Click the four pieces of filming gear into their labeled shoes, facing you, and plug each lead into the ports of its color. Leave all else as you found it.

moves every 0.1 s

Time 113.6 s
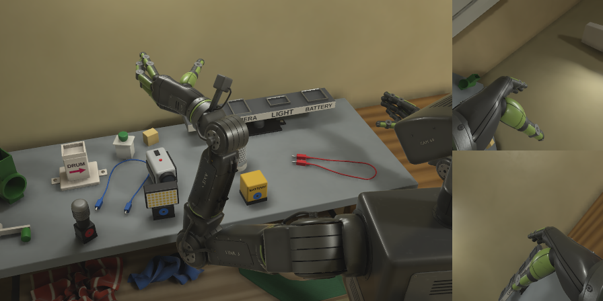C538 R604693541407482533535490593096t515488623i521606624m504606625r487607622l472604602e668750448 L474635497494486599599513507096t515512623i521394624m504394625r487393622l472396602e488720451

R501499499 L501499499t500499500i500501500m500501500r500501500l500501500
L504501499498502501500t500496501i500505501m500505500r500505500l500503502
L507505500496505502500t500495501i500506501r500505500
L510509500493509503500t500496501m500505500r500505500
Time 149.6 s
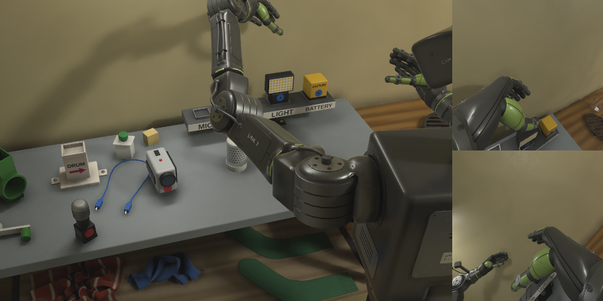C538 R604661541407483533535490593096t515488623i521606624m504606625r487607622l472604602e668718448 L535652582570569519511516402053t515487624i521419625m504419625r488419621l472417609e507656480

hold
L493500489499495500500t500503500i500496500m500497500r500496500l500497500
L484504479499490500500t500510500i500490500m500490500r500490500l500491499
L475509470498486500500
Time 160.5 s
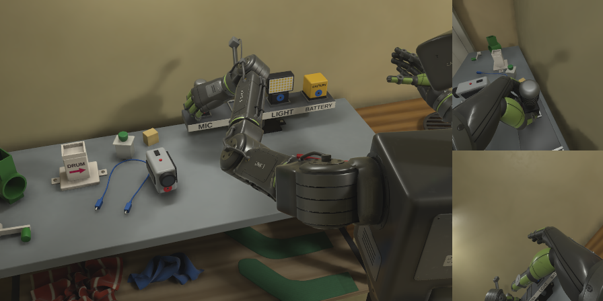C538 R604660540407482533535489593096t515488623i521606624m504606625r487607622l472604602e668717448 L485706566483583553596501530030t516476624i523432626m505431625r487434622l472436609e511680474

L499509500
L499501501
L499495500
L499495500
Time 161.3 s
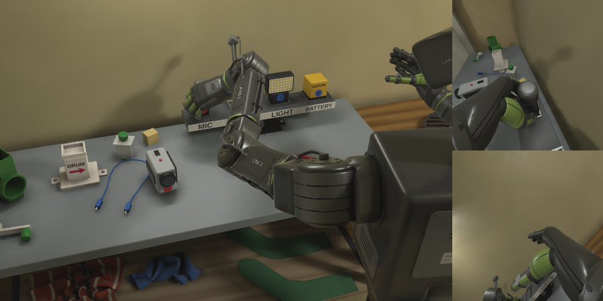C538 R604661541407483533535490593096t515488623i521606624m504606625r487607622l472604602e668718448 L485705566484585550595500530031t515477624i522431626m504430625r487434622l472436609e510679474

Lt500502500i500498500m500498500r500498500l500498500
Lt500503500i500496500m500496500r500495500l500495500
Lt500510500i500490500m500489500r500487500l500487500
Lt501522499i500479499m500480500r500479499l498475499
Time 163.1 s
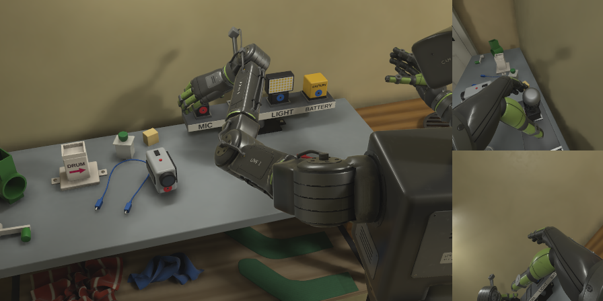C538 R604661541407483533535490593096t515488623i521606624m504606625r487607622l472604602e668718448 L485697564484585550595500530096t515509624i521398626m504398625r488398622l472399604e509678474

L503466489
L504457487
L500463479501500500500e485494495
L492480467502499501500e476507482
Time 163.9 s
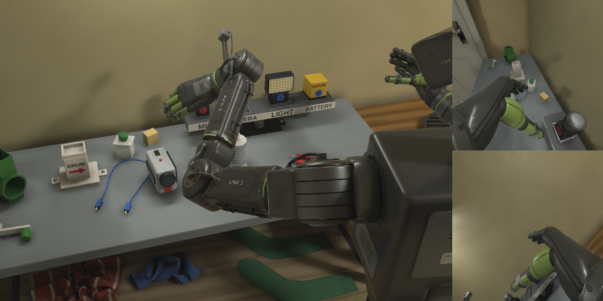C538 R603661541407483533535490593096t515488623i521606624m504606625r487607622l472604602e668718448 L477689539480581556594500533096t515509624i521398626m504398625r488398622l472399604e492685458

L480522457504497502500
L480522457504497501500
L480522457504498501500e478510449
L480522457504498501500e479505448
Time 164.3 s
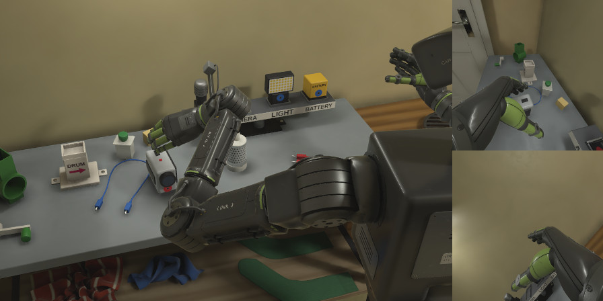C538 R604661541407483533535490593096t515488623i521606624m504606625r487607622l472604602e668718448 L469698523477577559593500536096t515509624i521398626m504398625r488398622l472399604e483692437

L482519462503498501500e484502454
L486515471502498501500e490500464
L492509482e494499477
L498503492501499501500
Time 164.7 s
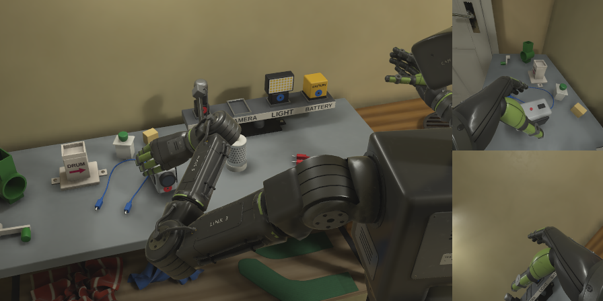C538 R603661541407483533535490593096t515488623i521606624m504606625r487607622l472604602e668717448 L462705510475574562592499538096t515509624i521398626m504398625r488398622l472399604e478692421

hold
L501499499500500500500
hold
hold
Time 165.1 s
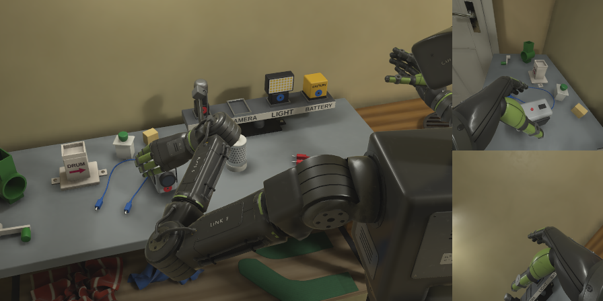C538 R603661541407483533535490593096t515488623i521606624m504606625r487607622l472604602e668718448 L462706510475574562592499539096t515509624i521398626m504398625r488398622l472399604e478693420

L500506501t500494500i500503500m500505500r500505500l500504502
L499514503
L499521505499499500500t500495500i500503500m500505500r500505500
L498522506t500495500i500503500m500505500r500505500l500502501
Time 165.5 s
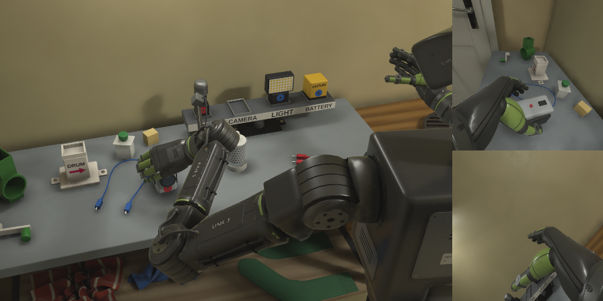C538 R603661541407483533535490593096t515488623i521606624m504606625r487607622l472604602e668718448 L461713512474575561592500539085t515502624i521402626m504403625r488403622l472402606e479695420

L499519505500500500500t500495500i500504500m500505500r500505500l500502501
L500514503t500495500m500505500r500505500l500502501
L500507500t500495500i500503500m500505500r500505500l500504502
Lt500495500i500503500m500505500r500505500l500504502
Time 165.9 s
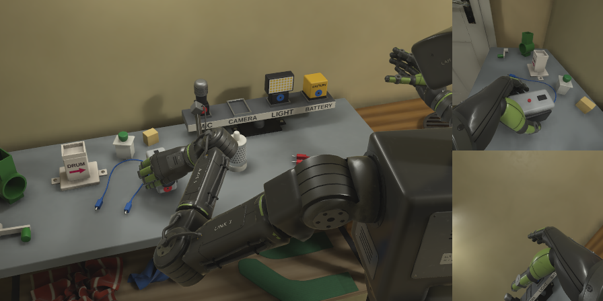C538 R603661541407483533535490593096t515488623i521606624m504606625r487607622l472604602e668718448 L461718513475575561592500539073t515496624i521407626m504410625r488410622l472406608e481697420

L501498499t500495500i500503500m500505500r500505500l501504502
Lt500495500i500503500m500505500r500505500l501504501
Lt500496500i500503500m500505500r500505500l500505501
Lt500496500i500503500m500505500r500505500l500506500
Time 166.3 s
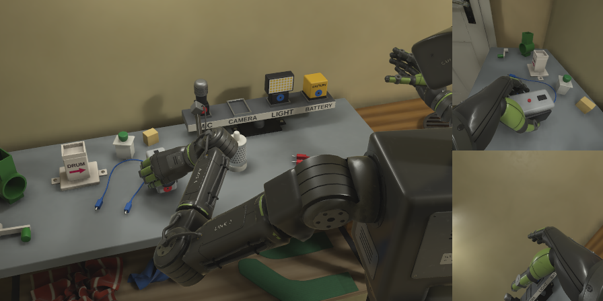C538 R603661541407483533535490593096t515488623i521606624m504606625r487607622l472604602e668718448 L461718513474575561592500539062t515491624i521411626m504416625r488417622l473413609e481697420

Lt500501500i500503500m500505500r500505500l500505500
Li500503500m500505500r500505500l500505500
Li500503500m499500500r500499500l500505500
Li500503500m500499500r500499500l500505500
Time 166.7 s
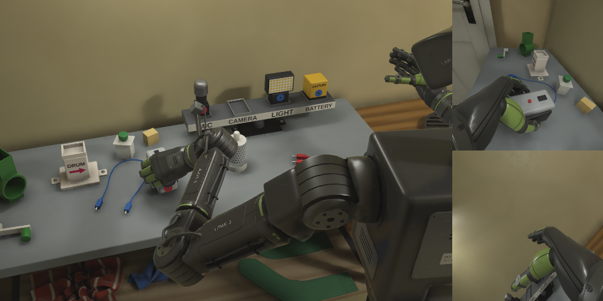C538 R603661541407483533535490593096t515488623i521606624m504606625r487607622l472604602e668718448 L461718513474575561592500539061t516493624i521414626m504419626r488419622l473420609e481697420

Li500504500l500505500
Ll500505500
Li500504500l500505500
Li500504500l500499500
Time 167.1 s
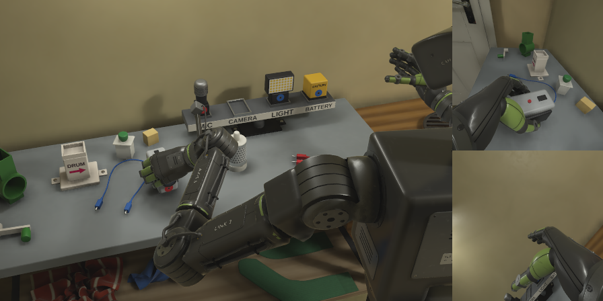C538 R603661541407483533535490593096t515488623i521606624m504606625r487607622l472604602e668718448 L461718513474575561592500539059t516493624i521419626m504418626r488419622l472425609e481697420

L501496499i500505500l500499500e497496500
L501484500i500505500
L501470503t500493500i500503499m500502499r500501500
L502458509t501481499i500506499m500505499r500502500
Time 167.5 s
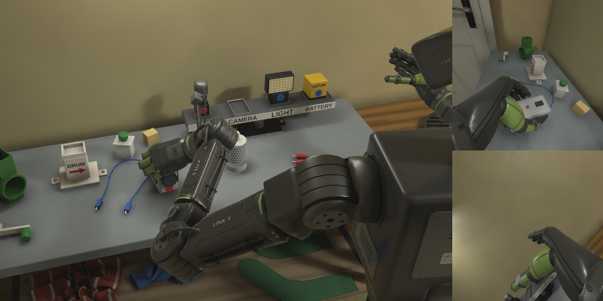C538 R603661541407483533535490593096t515488623i521606624m504606625r487607622l472604602e668717448 L461710514474575561592500539052t516489624i521424625m504420625r488419622l472423609e480695422

L502450516t501471495i499513497m500509498r500503500l500502500e497487528
L503447520t501472494i499515497m500511499r500504499l500502500e499484534
L503448522500501500500t501479494i500514497m500511499r500504499l500502500e501482537
L505450523t499509504i501497503m500501502r500504500l500505500e505481539
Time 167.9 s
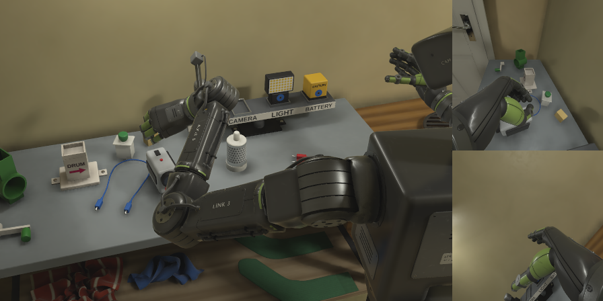C538 R604661541407483533535490593096t515488623i521606624m504606625r487607622l472604602e668718448 L461691522475575561592500538009t517459619i520440622m504431624r488423621l472425609e480688436

L508451525t498511505i501496503m500502501r500504501l500505500e508480540
L513454529500501500500t499509504i500498502m500503501r500504501l500505500
L519461533500502500500t500500501i500504500r500505500l500505500
L526469537501502500500t500498500i500505500m500504500r500506500l500505500
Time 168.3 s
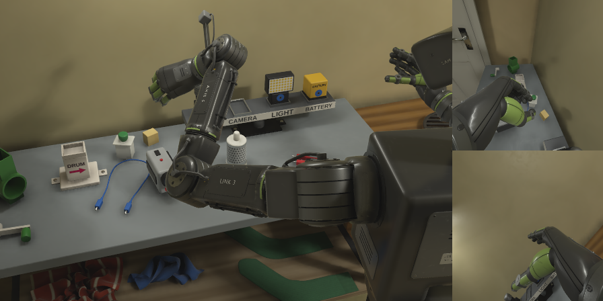C538 R603661541407483533535490593096t515488623i521606624m504606625r487607622l472604602e668718448 L468670537476575561593500536018t515469624i521438625m504435625r488429622l472433609e485679454

L531476538501502500500t500497500i500505500m500505500r500505500l500505500
L534480539501503500500i500505500m500505500r500505500l500505500
L535483540500503500500t500497500i500505500m500505500r500505500l500505500
L535485540500503501500t500497500i500505500m500505500r500505500l501505500e532477531
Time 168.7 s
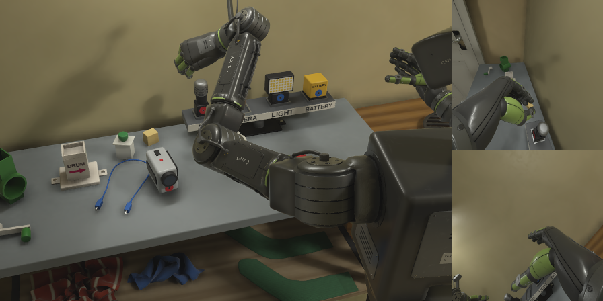C538 R604661541407483533535490593096t515488623i521606624m504606625r487607622l472604602e668718448 L482663555479575562594499533008t515466624i521444625m504441625r488436622l472439609e498671471

L535485540501503501500i500505500m500505500r500505500l501505500e533475528
L535486539501503500500t500497500i500505500m500505500r500506500l500505500e536474526
L537491538500503500500t500497500m500505500r500506500l500505500
L537507531500503500500t500497501m500505500r500506500l500504500
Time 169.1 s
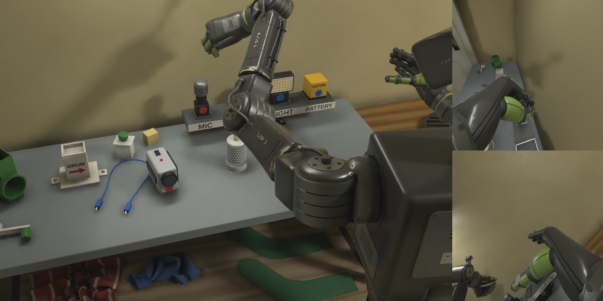C538 R604661541407483533535490593096t515488623i521606624m504606625r487607622l472604602e668718448 L497659572481575563596500529000t516462624i521449626m504447625r488443622l472446609e514660482

L534524522t499497501r500506500
L526540509501502500500t500495500r500505500
L519548498t501491497i499504498m500502499
L513552491t501484494i499508497m500504498
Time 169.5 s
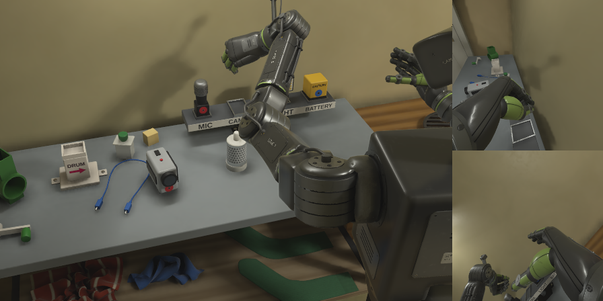C538 R604661541407483533535490593096t515488623i521606624m504606625r487607622l472604602e668718448 L508676575482575564596500527000t515458624i521449626m504450625r488449622l472447609e522667483

L511549490t502482493i499510496m500504498e499531489
L508540493500501500500t501490496i499507497m500502499e498522491
L504528496t501500499i500503499m500499500
L502515497m501500500
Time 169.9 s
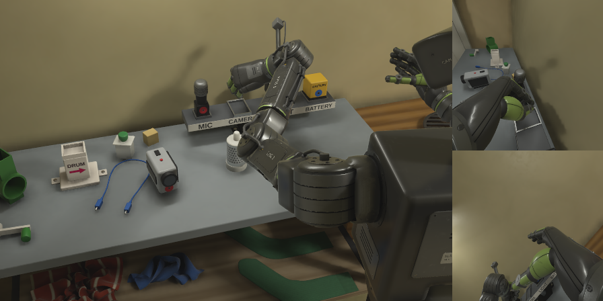C538 R604661541407483533535490593096t515488623i521606624m504606625r487607622l472604602e668718448 L511693573483575564597500526000t515458624i521448626m504450625r488449622l472447609e521677479

L501504498m500501500
L500499499t500497499m500501500
hold
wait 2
L492499488500499500500t500501500i500498500m500495501r499495501l499496501
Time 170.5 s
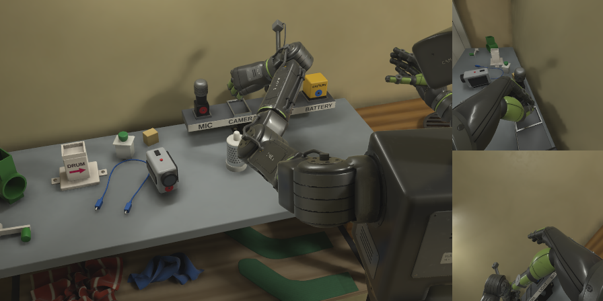C538 R604661541407483533535490593096t515488623i521606624m504606625r487607622l472604602e668718448 L511693573483575564597500526000t515459624i521449626m504451625r488449622l472447609e521678479

L483499477500498500500t500521504i501479504m499478504r499481504l496481503
L474501466500497500500t500541502i501458502m499460503r499460502l498461499
L470501460500497500500t501544499i499459499m500461500r500460499l501460494
L468501457500497500500i499472496r501473497
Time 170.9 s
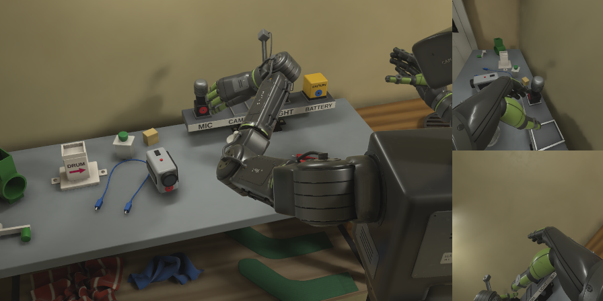C538 R604661541407483533535490593096t515488623i521606624m504606625r487607622l472604602e668718448 L500694558480575563595500530078t515501626i522407628m504409628r487407624l470406607e510686470

L469501458500497500500i499487497m501484497r501486497l503488495e466513470
L468502457500497500500t500504499r501493498e466510468
L468501457500496500500e468508466
L469501457500496500500
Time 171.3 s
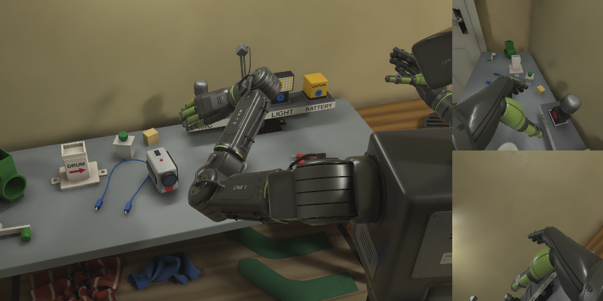C538 R604661541407483533535490593096t515488623i521606624m504606625r487607622l472604602e668718448 L486695540477575563594500535095t515508624i521398625m504398626r488398622l473400605e495691456

L469502458500496500500
L468504458500497500500
L469507459500497500500
L471512459500497500500e477499456
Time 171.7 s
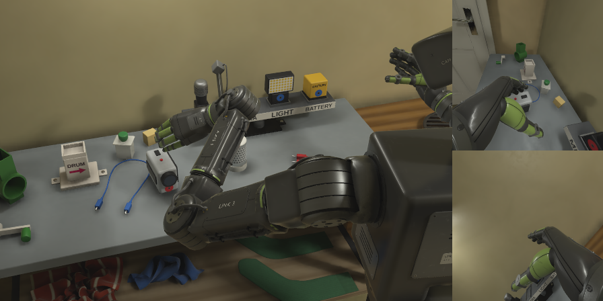C538 R604661541407483533535490593096t515488623i521606624m504606625r487607622l472604602e668718448 L472698522475575562592499539095t515508624i521398625m504398626r488397622l473400605e484693439

L473516462500497500500e480497457
L479516470500497501500e486498465
L486514480e492499475
L493508490500499500500
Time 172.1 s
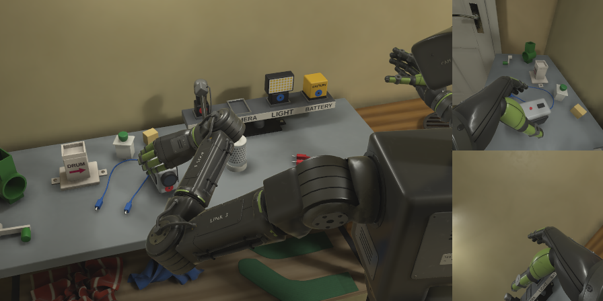C538 R603661541407483533535490593096t515488623i521606624m504606625r487607622l472604602e668718448 L463705510472574561591500542095t515508624i521398625m504398626r488397622l473400605e478692423

L498502496
hold
hold
L500506501t500494500i500505500m500504500r500505500l500504502
L498515503
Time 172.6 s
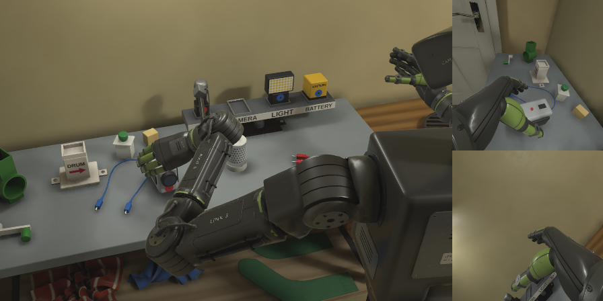C538 R604661541407483533535490593096t515488623i521606624m504606625r487607622l472604602e668717448 L463706510472574561591499542092t515506624i521400626m504399626r488399622l473401605e478692422

L498522505t500495500i500504500m500504500r500505500l500504502
L498523506t500495500i500504500m500505500r500505500l500504502
L499520505500500500500t500494500i500504500r500505500l500504502
L499513503t500494500i500504500m500505500r500505500l500504502
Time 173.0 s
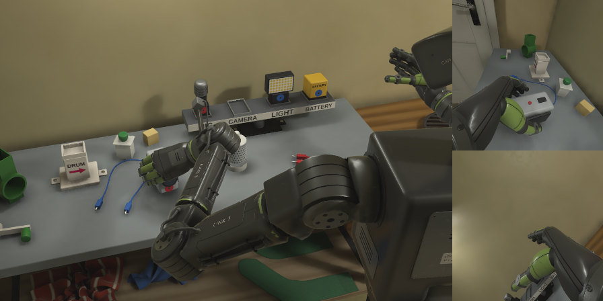C538 R603661541407483533535490593096t515488623i521606624m504606625r487607622l472604602e668717448 L461716513472575561591499542078t515499624i521407626m504405625r488406622l473407608e481695422

L500506501t500495500i500504500m500505500r500505500l500505501
Lt500495500i500504500m500505500r500505500l500505501
Lt500495500i500504500m500505500r500505500l500506500
Lt500495500i500504500m500505500r500505500l500506500
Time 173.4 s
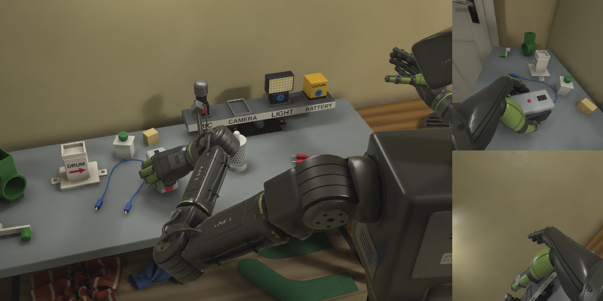C538 R603661541407483533535490593096t515488623i521606624m504606625r487607622l472604602e668717448 L461718513472575561591499542066t515492624i521411626m504411625r488412621l473414609e481696422

Lt500495500i500504500m500505500r500505500l500505500
Lt500501500i500504500m500505500r500505500l500505500
Li500504500m500505500r500505500l500505500
Li500504500m500505500r500505500l500505500
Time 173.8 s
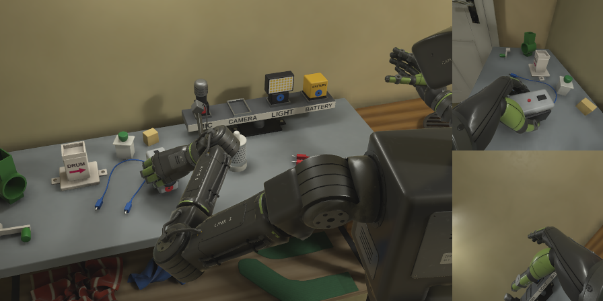C538 R604661541407483533535490593096t515488623i521606624m504606625r487607622l472604602e668717448 L461718513472575561591499542060t515491624i521416626m504417626r488418622l473420609e481696422

Li500505500m500505500r499500500l500505500
Li500505500m500505500l500505500
Li500505500m499500500r500498500l499500500
Lt500497500i500501500m500501500r501500500l500499500
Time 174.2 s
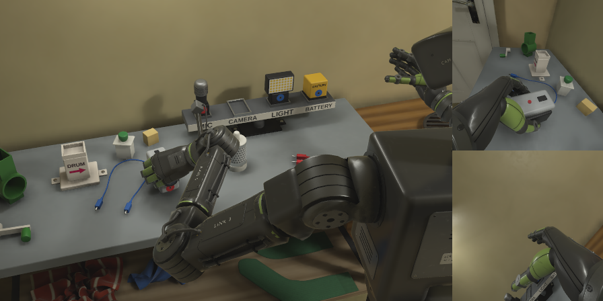C538 R603661541407483533535490593096t515488623i521606624m504606625r487607622l472604602e668717448 L461718513472575561591499542057t516494624i521422626m504421626r487418622l472426609e481696422

Lt500486499i500505499m500503499r500502500
Lt501474497i500510498m500507498r500503500
L501497499t502468495i500515497m500509498r500504500l500501500
L500489499r500504500l500502500e495494503
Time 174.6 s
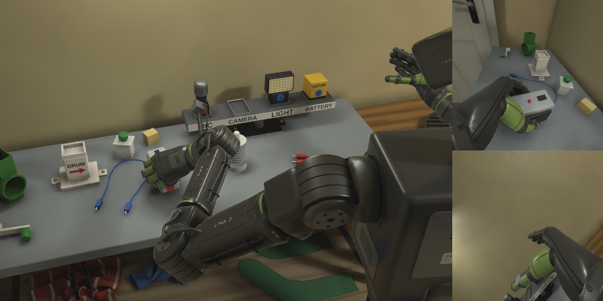C538 R604661541407483533535490593096t515488623i521606624m504606625r487607622l472604602e668717448 L461718513472575561591499542053t516490624i521423625m504421625r488420622l472424609e481696422

L500479499t501470494i499516497m500512497
L501473499r500504499l501503500
L502474499
L501483499500500500500m501512497r501504499
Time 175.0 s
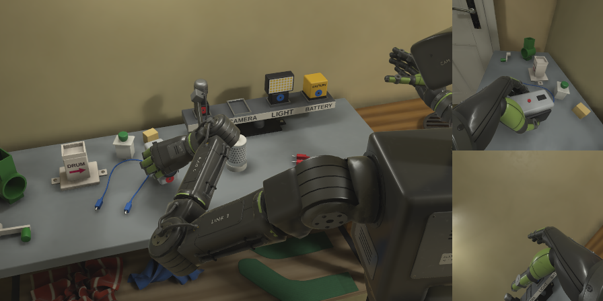C538 R603661541407483533535490593096t515488623i521606624m504606625r487607622l472604602e668718448 L461710513472575560591499542052t516489624i521423625m503421626r487421621l472425609e479693424

L501492499
hold
hold
L502486504
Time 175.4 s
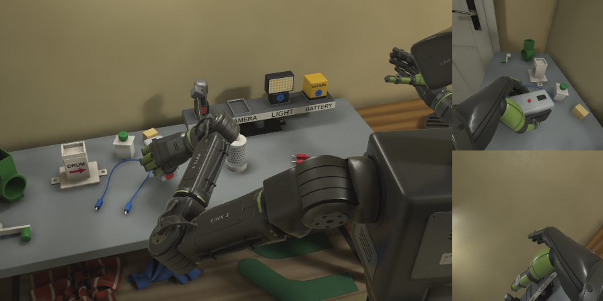C538 R603661541407483533535490593096t515488623i521606624m504606625r487607622l472604602e668718448 L461708513473575560591499542052t516490624i521423625m503421626r488421621l472425609e479693424

L502472510
L502460516
L503454519500501500500e501484531
L503450520t500470494e501481533
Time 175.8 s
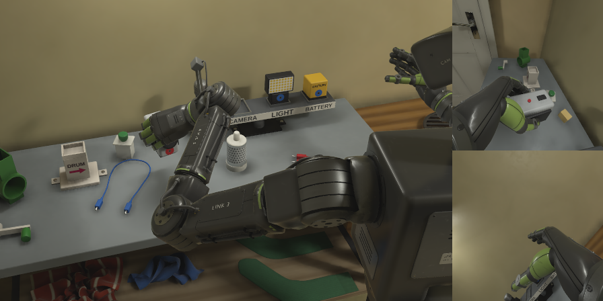C538 R603661541407483533535490593096t515488623i521606624m504606625r487607622l472604602e668718448 L462691521473575560591499542052t516490624i521423625m503421626r488421621l472425609e479689435

L504450521e504480535
L508454524500501500500e508480537
L512456527501502501500
L519461531501503501500
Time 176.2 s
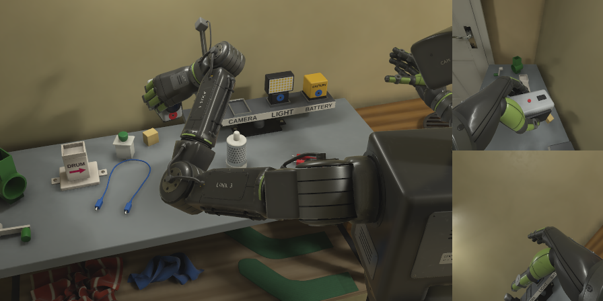C538 R603661541407483533535490593096t515488623i521606624m504606625r487607622l472604602e668718448 L465673533474575561592500540052t516490624i521423625m503421626r488421621l472425609e483680450

L524467535501503501500
L529475536500503501500
L532481537500503501500t499470494m502512497
L533484538501504501500
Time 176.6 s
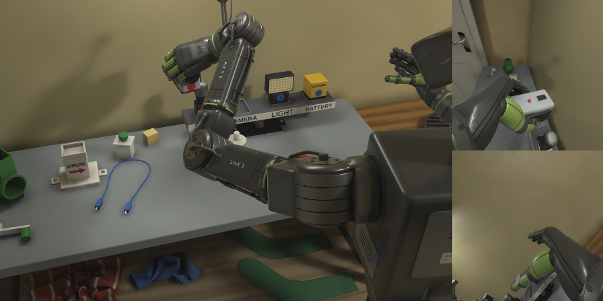C538 R603661541407483533535490593096t515488623i521606624m504606625r487607622l472604602e668718448 L477663549476575562593501535053t516490624i521423625m504421626r488421621l472425609e493672467

L534485538501504501500
L534485537501504501500e530478526
L534486536501504501500
L534490536501504501500
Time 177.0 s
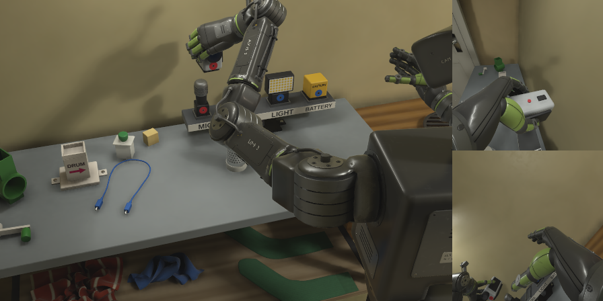C538 R604661541407483533535490593096t515488623i521606624m504606625r487607622l472604602e668718448 L491658566478574564595502530053t516490624i521423625m504421626r488421621l472425609e507663478

L536498534501504501500
L534513526501504501500
L530529515501503501500
L522542503500502500500
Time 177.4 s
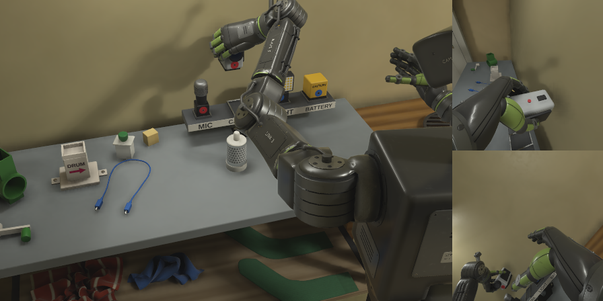C538 R604661541407482533535490593096t515488623i521606624m504606625r487607622l472604602e668718448 L505667577480573565597504525053t516490624i521424625m504421626r488421621l472425609e519662484

L516547495
L512548491500501500500e498531489
L510545490e497528489
L507537492500501500500e499522491
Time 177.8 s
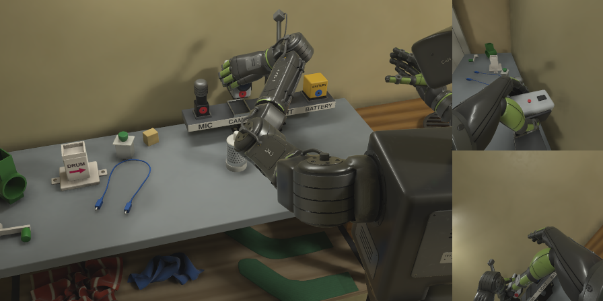C538 R604661541407483533535490593096t515488623i521606624m504606625r487607622l472604602e668718448 L510688574481574565597504524053t515490624i521424625m504421626r488421621l472425609e520675480

L505526496e501514494
L502511498
Ll502502500
L500497498
hold
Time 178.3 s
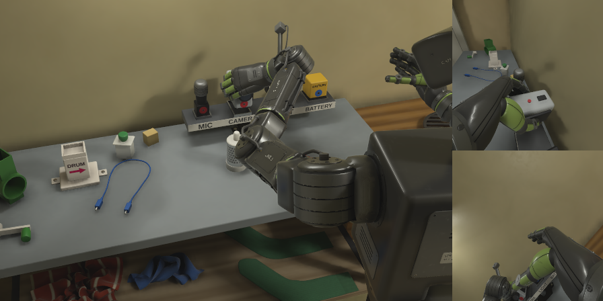C538 R604661541407483533535490593096t515488623i521606624m504606625r487607622l472604602e668718448 L511693573481574565597504524053t515490624i521424625m504421626r488421621l473425609e520679478

L500499498t500464492i499517497m500513497l501502500
L501503499500499500500t501457489i499521496m501515496r500505500
L502508499500498501500t502456488i499522495
L502510499
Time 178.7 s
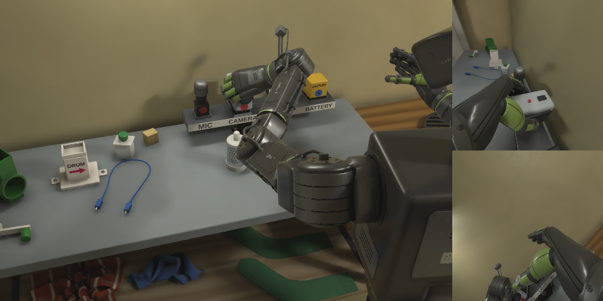C538 R604661541407483533535490593096t515488623i521606624m504606625r487607622l472604602e668718448 L511696573480574565597504525052t515490624i521424625m504421626r487421622l473425609e521679478

L501509498r500506499
L500511498
L500515498
L500522498
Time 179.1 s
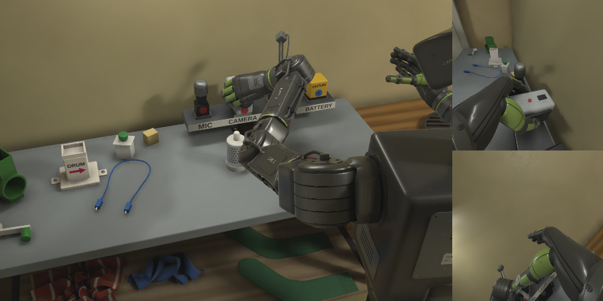C538 R604660540407482533535489593096t515488623i521606624m504606625r487607622l472604602e668718448 L511699573479572566597505525052t517489624i522423625m505421626r487422622l473425609e521681477

L500527499
L500519500t501456487m500514496l499502500
L499509500496499498500
L499501500
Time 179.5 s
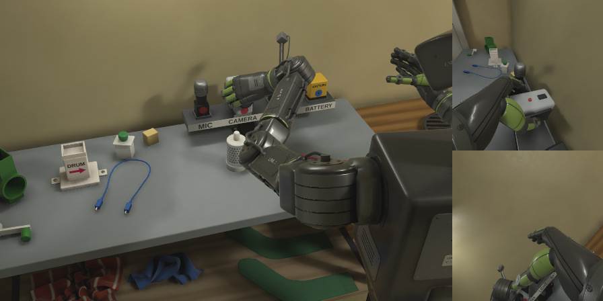C538 R604661541407482533535490593096t515488623i521606624m504606625r487607622l472604602e668718448 L511699573479572566597505525052t518489624i522423625m505421626r487421622l473425609e522681477

L499495500
L500495499
hold
hold
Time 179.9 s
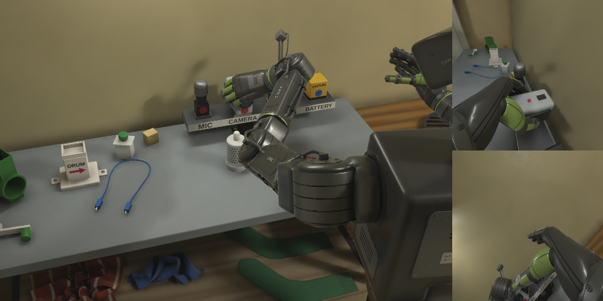C538 R604661541407483533535490593096t515488623i521606624m504606625r487607622l472604602e668718448 L511698573480574565597504525052t516489624i521423625m504421626r487421622l472425609e522681478

hold
Lt502466493i499517497m500511498r501505499l501502500
Lt501488499i500506499m500504499r500502500l500501500
Lt500501500i500499500m500499500r500499500l500499500
L500497499t500503500i500497500m501497500r500497500l500497500
Lt501504500i500495500m501495500r500495500l500494500
Lt500514499i500483500m500484499r500484500l500481498
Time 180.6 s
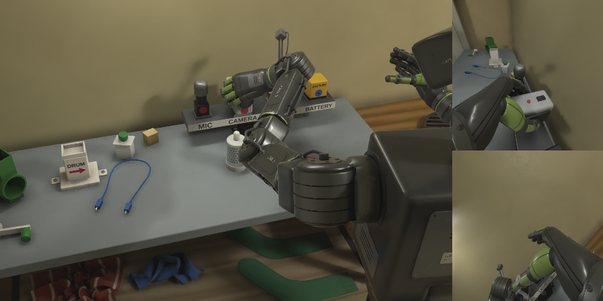C538 R604661541407482533535490593096t515488623i521606624m504606625r487607622l472604602e668718448 L511698573480573565597504526058t516492624i521421625m504418626r487419622l472423609e522680478

Lt499512500m500487500r501486500l501482497
Lt499506500
Li500498500m500499500
Lt500498500
hold
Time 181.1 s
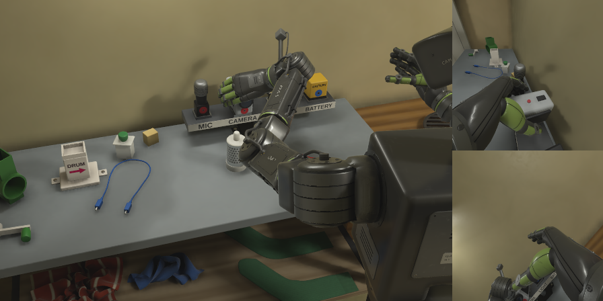C538 R604661541407483533535490593096t515488623i521606624m504606625r487607622l472604602e668718448 L511698573480574565597504526082t515502624i521405626m504405626r488404622l472404606e522680478

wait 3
L500497498
L501489496
L502480492e493494501
L503472484501502500500
